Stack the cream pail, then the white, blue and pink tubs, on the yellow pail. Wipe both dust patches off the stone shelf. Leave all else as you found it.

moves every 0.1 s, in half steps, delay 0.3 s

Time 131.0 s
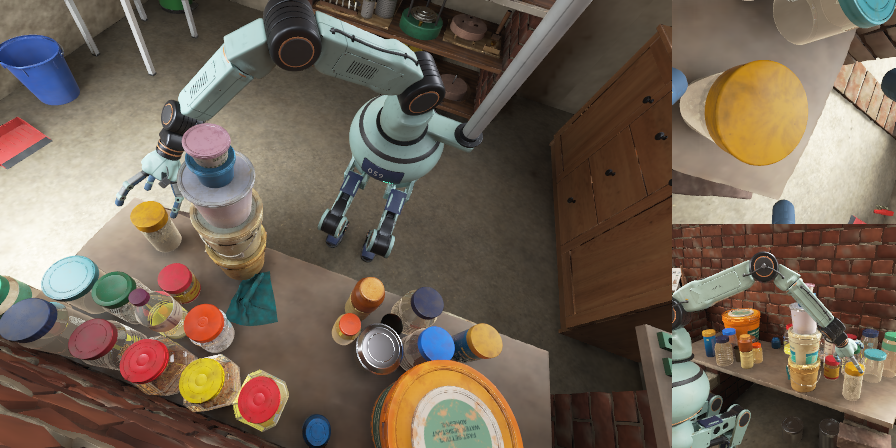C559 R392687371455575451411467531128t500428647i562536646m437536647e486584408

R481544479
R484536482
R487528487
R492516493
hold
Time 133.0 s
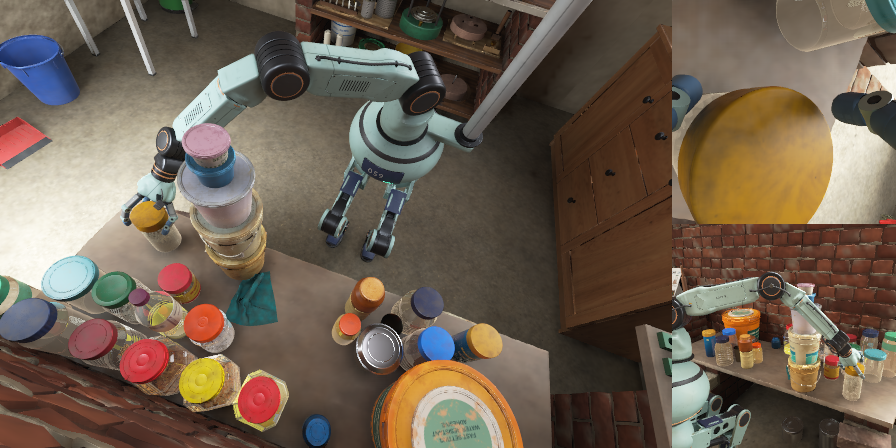C559 R386702364454574451411466532091t500438647i535521646m450529647e481600405

R500502500m531476491
Ri477487490m530474491
hold
R499502498
hold
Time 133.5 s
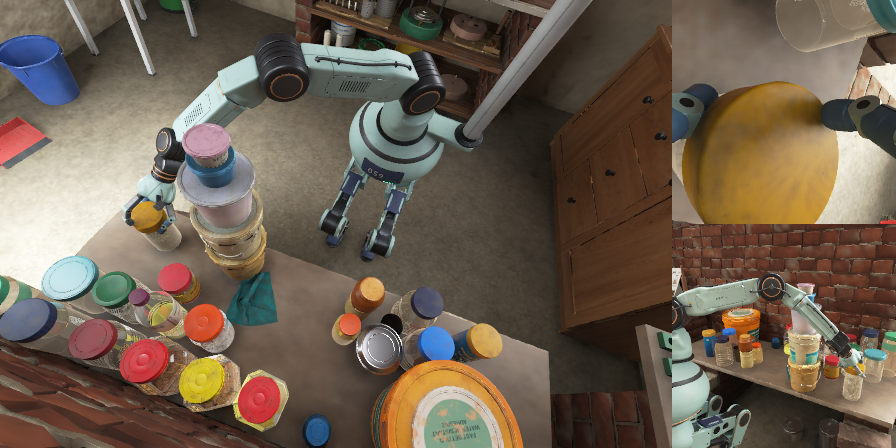C559 R385702363454574451411466532076t500447646i529517645m458529646e480601405

Ri478488490m529472490
R500500500500498500500
R500486497
R502466493500498500500m528472491
R508440484500492500500
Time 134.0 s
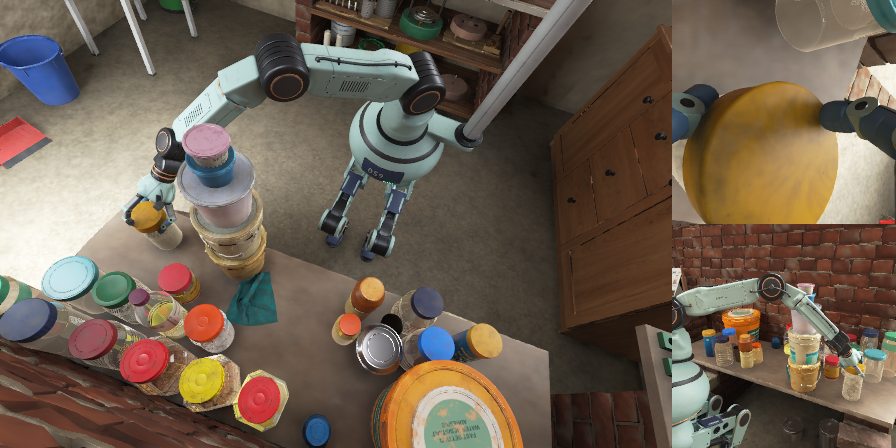C559 R385702363454574451411466532075t500448646i528517645m458529646e480601405

R517424477500486500500
R522412466500482500500i481488491
R524406456502482499500
R526402452502482499500
R528406451499482498500
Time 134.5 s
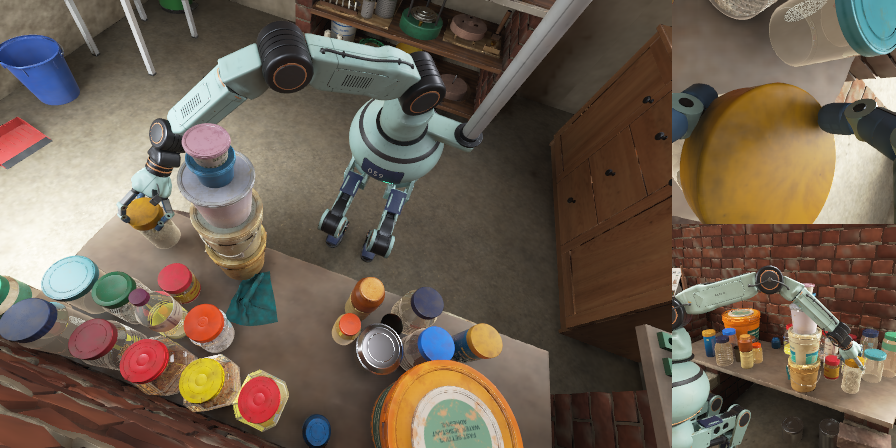C559 R387691360457574448410466526075t500447646i526517645m456527646e483593405

R531406448499482498500i481489491m529472490
R531410448502484499500
R534408446500484500500
R537412446500486500500
R540414444500488500500
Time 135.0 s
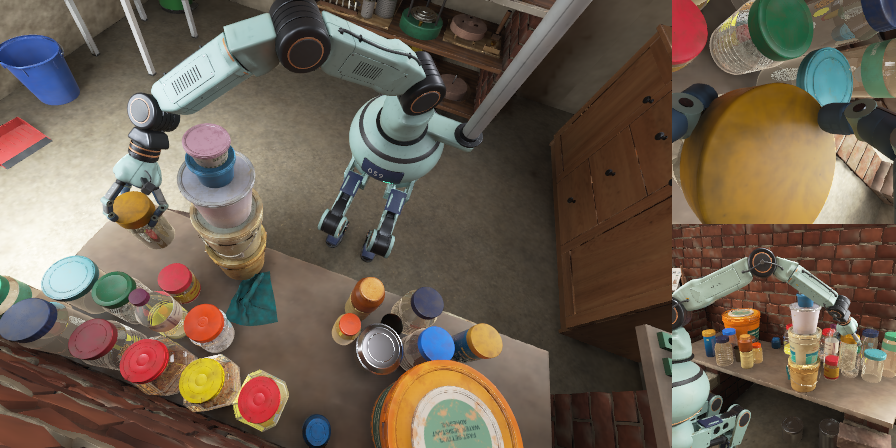C559 R395664345468574441406467509075t500447646i526517645m455527646e492577401

R543416442502488499500i482489492
R546420442502488499500
R552426443500490500500
R559430439500490500500
R565440440500490500500i483489492
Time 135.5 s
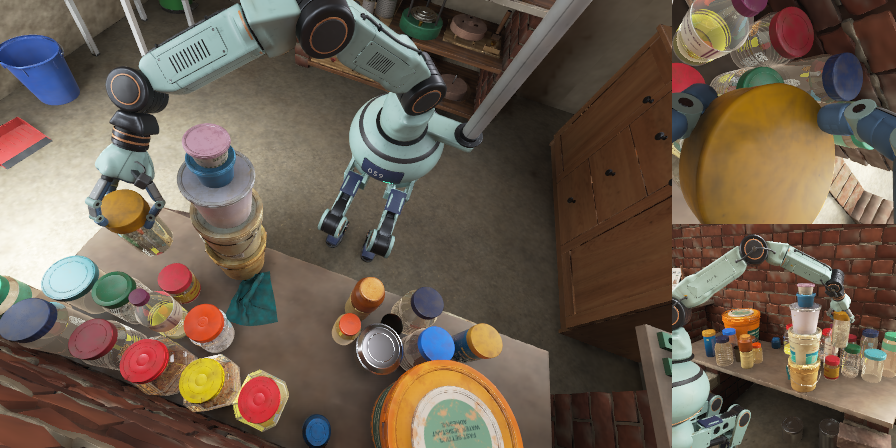C559 R405643331474574438406466499075t500447646i526517645m455527646e499569398

R573450441500490500500
R582462442499492498500
R587478446500492497500i484489493
R592492449502492499500
R596510454500490500500
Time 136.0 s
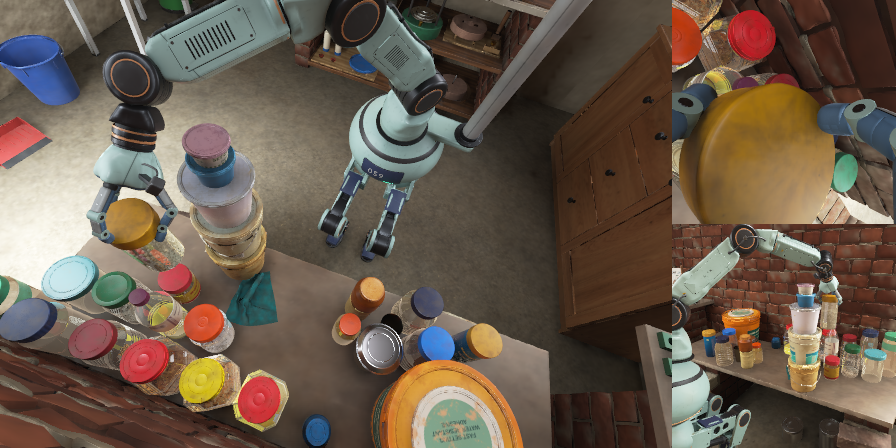C559 R422626314480574436407466490075t500447646i526517645m455527646e510559394

R594524461500490500500
R590540466502490499500
R590550469502488499500i485490493m529472490
R585560473500488500500
R579568475500488500500
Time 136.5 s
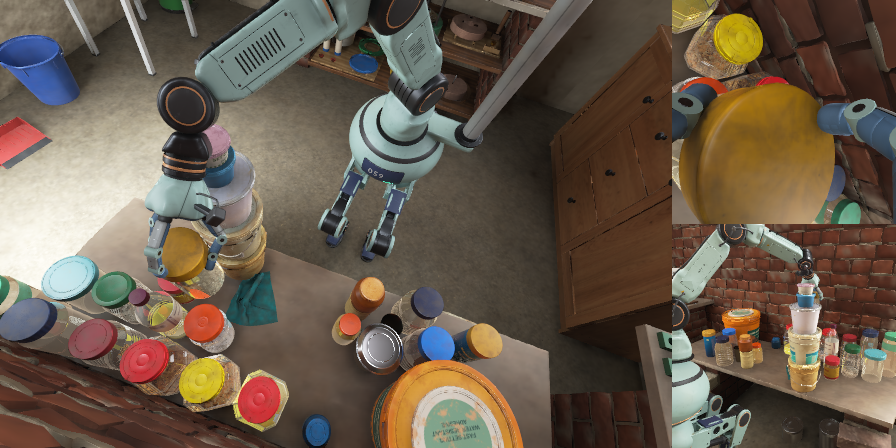C559 R447626301485574434408466483075t500447646i526517645m455527646e523551391

R571574478502486499500
R568580480502486499500i486490494
R561580481499486498500
R561586481499484498500
R554586481500484500500
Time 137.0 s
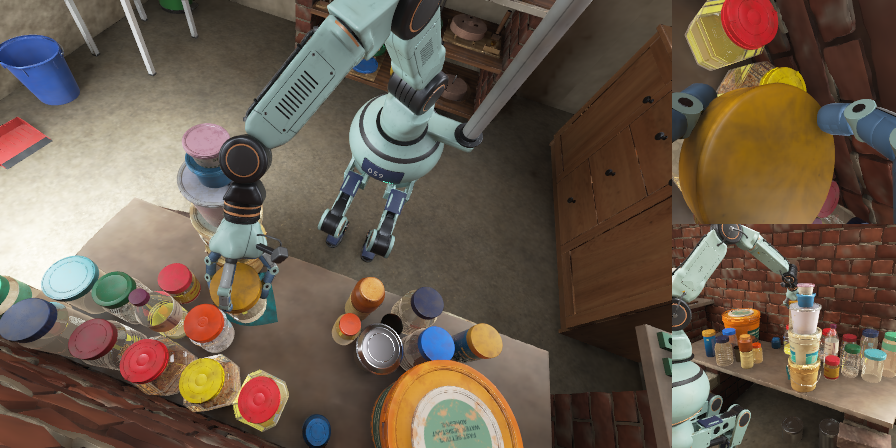C559 R472646293494574433410466471075t500447646i526517645m455526646e528552385

R549590482500484500500
R545594480500484500500t499526496i487490495
R539594478500484500500
R534594479500484500500
R530592480500484500500
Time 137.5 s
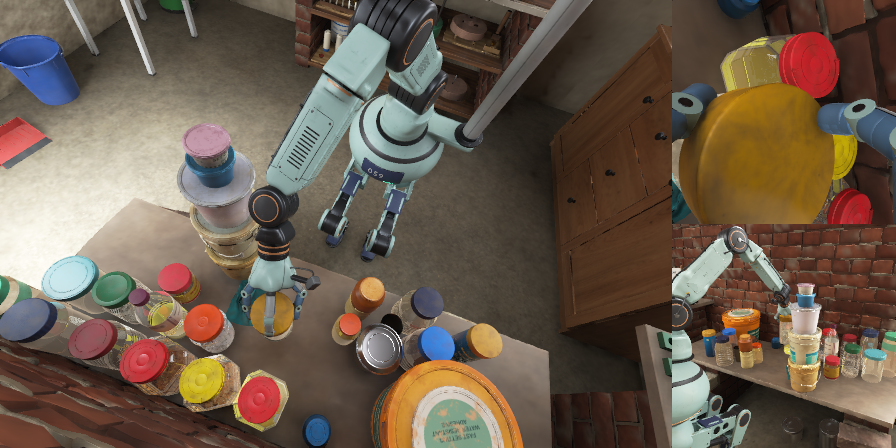C559 R487671287504574433415466459075t500447646i526517645m455526646e525564374

R521576481500486500500
R510558487501490502500t499526496i488491495m529471490
R504528495
hold
R501496502
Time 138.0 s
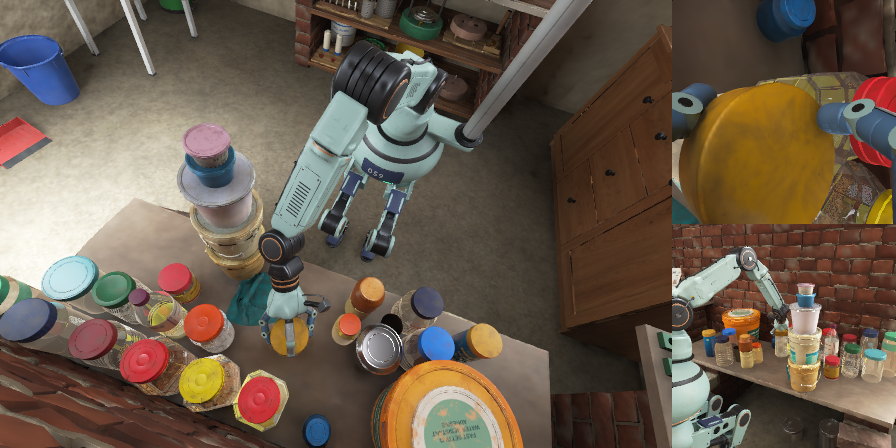C559 R495695281513574434422466447075t500446646i526517645m455526646e520581365

R501496502502500499500
Rt499527496i489491495m528471490
hold
hold
R497502502497500500500
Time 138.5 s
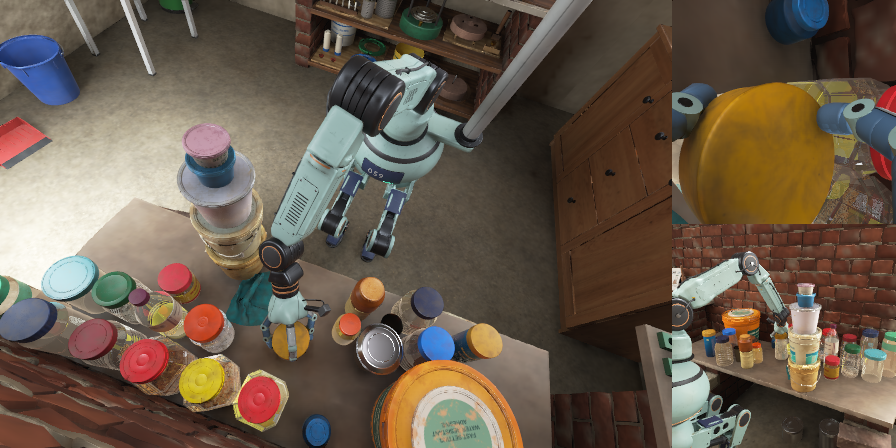C559 R496697281514574434423466446075t500446646i526517645m455526646e520582364

R495506504493500500500t499526496i490491495
R495508504492500499500
R497506502492500499500
R497508502492500499500t499527496i491492496
R497510502492500499500
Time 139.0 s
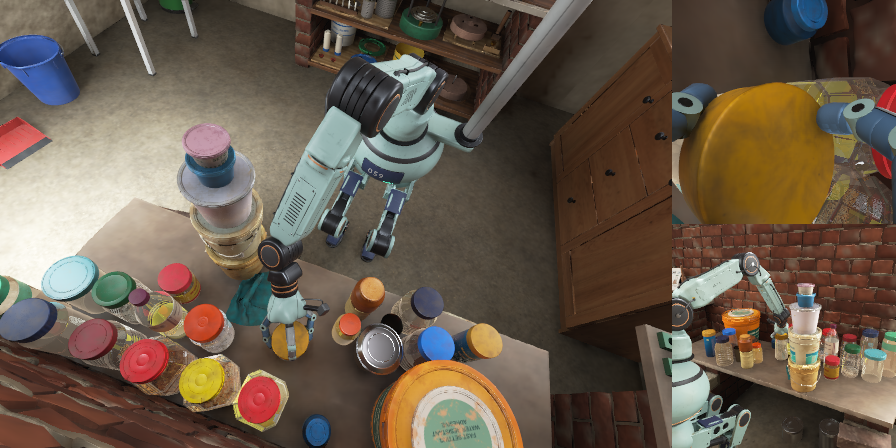C559 R495698281514573433423465447075t500446646i526516645m455526646e519583364

R498512501494500499500
R500514500
R501508502
hold
hold
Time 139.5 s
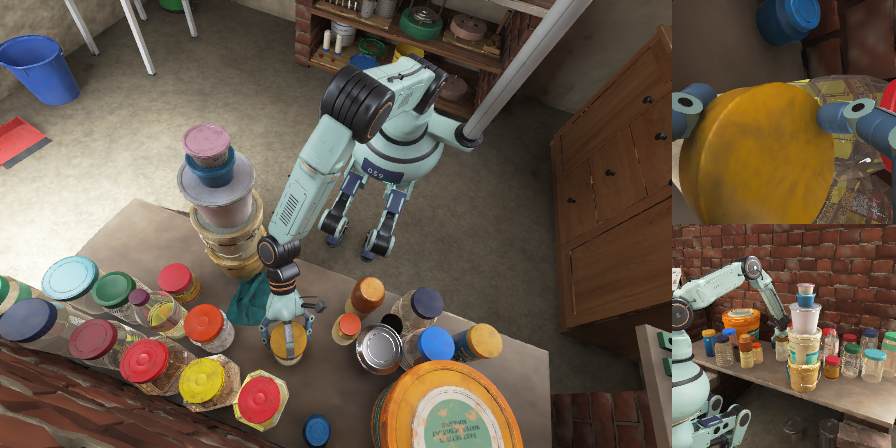C559 R495701281515567427422462449075t500446646i526516645m455526646e517588364

hold
R500500500t499520498i494494498m525480494
R500498500t500507500i498498499m508492499
Rt500499500i501501500m499500500
Rt500497500i502502500m497501500
Rt500495500i504503500m496501500
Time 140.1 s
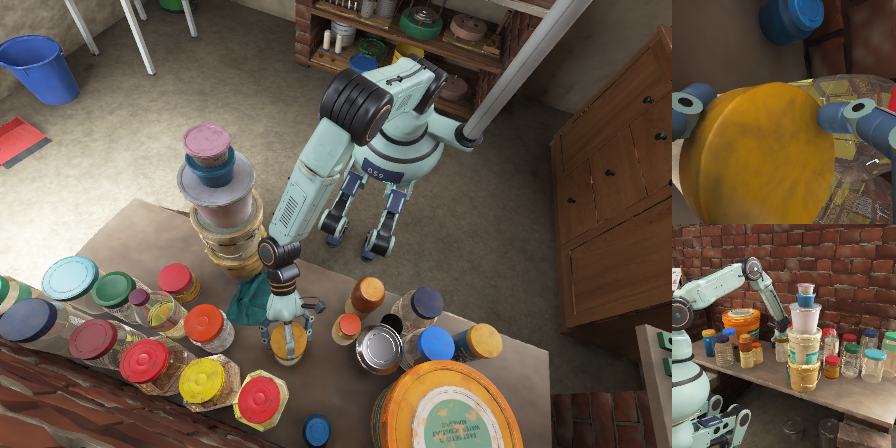C559 R495702281515567427422463449075t500446646i527517645m456527646e517588364

Rt500484500i525514501m486507500
Rt500483501i528515502m481509500
R499490506t500494500i520510500m490505500
R496478518t500496500i514507499m495503500
R493462530t500501500m502499500
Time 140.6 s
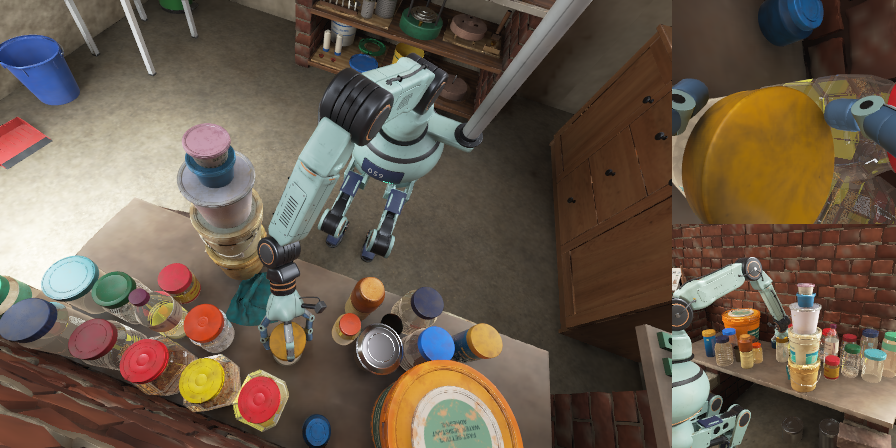C559 R495702281515567427422462449093t500438646i535522646m448531647e517588364

R494452538i506503500
R496454534
R499460526
R512456516503502500500
R529444508508504501500
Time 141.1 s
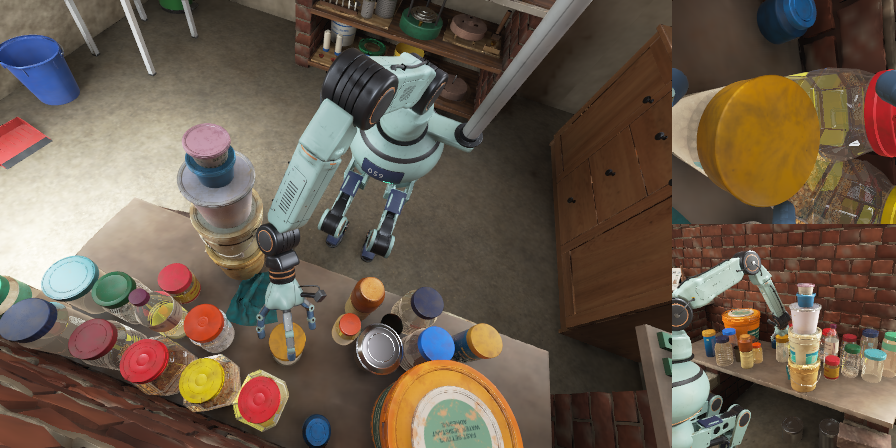C559 R493693288515567427422462450126t500429647i561535647m438536647e517577369

R551434501513504500500
R573436500513502497500
R586446497515500496500
R596458494516500495500
R601472490514500495500
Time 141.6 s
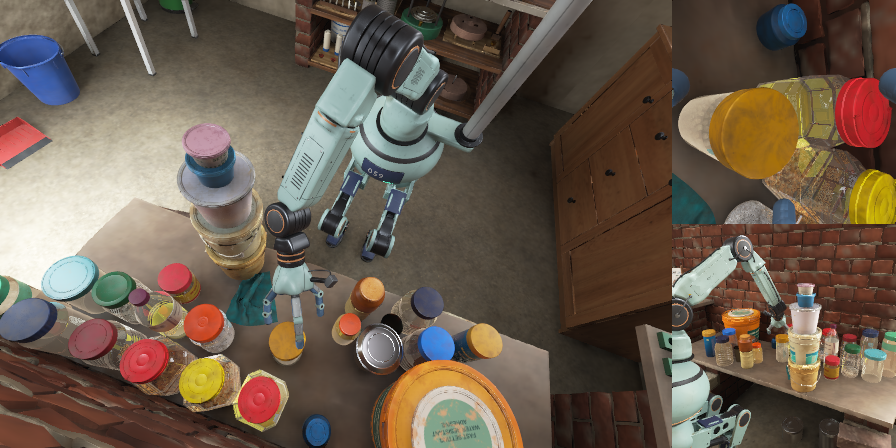C559 R499680291513571430421464450126t500429647i562536647m439536647e525565373

R603480486512500496500
R605486485512502496500
R607486486510506500500
R607486488508508504500
R605488492505512506500
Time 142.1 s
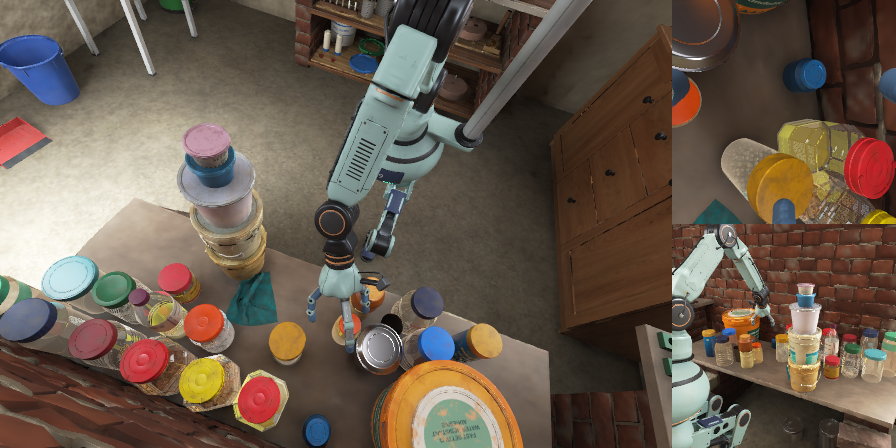C559 R528669289514579440420474446126t500429647i562536647m439536647e543552377

R596492497503512508500
R581498503504512505500
R569500505504512505500
R578504506500512507500
R595508505499512508500
